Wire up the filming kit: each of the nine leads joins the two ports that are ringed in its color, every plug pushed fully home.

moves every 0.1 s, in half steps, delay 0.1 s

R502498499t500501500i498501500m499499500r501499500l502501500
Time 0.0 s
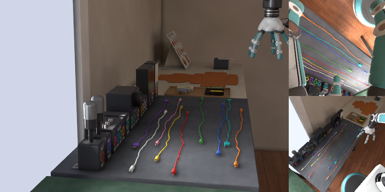C512 R631550717500600500457500410158t500410647i585472647m553573647r447573647l415472647e673434640

Rt500507501i492503502m495494502r505494502l508503502
Rt500529507i476508506m485480506r515480506l524508506
Rt500540507i476508505m485480505r515480505l524508505
Rt500536503i476508503m486479503r514479503l524508503
Rt500522499i476508500m486479500r514479500l524508500
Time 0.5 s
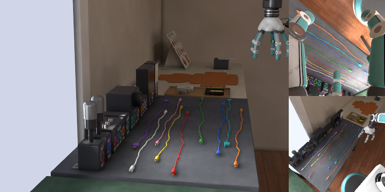C512 R631550716500600500457500410121t500436653i567478652m541557651r459557651l433478652e673434640

Rt500513497i476508499m486480499r514480499l524508499
Rt500511496i480506497m487482497r513482497l523507497
Rt500511494i485505496m490487496r510487496l523507494
Rt500508496i490503496m493491496r507491496l522507493
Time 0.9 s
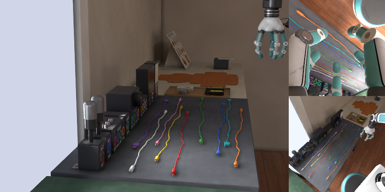C512 R631550716500600500457500410060t500464650i537488650m523531650r477531650l465489650e673434640

Rl521507491
Rl520507489
Rm499499499r501499499l519506488
Rl518506486
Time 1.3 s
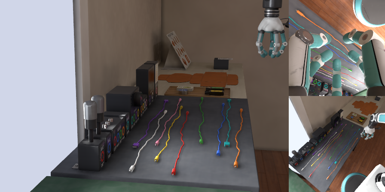C512 R631550716500600500457500410046t500469647i530490647m518525647r482525647l491497639e673434640

Rl516505485
Rl515505484
R504498499l513504483
Rl512504482
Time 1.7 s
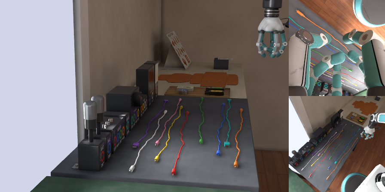C512 R631550716500600500457500410045t500469647i529490647m518524647r482524647l508503624e673434640

Rl509503483
Rl505502486
Rl502501490
Rl500500492 B501499501
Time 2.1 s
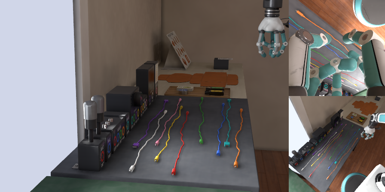C512 R631550716500600500457500410044t500470647i529490647m518524647r482524647l521507602e673434640

Rl499499493 B505494504
B512486509
R500500503 B520477516
Rl500500499 B528468522
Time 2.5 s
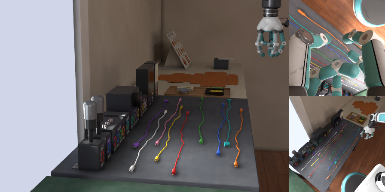C512 R628550719500600500459500409044t500470647i529490647m518524647r482524647l520506594e670434646

B535461527
B540457531
B542454533
B543453534
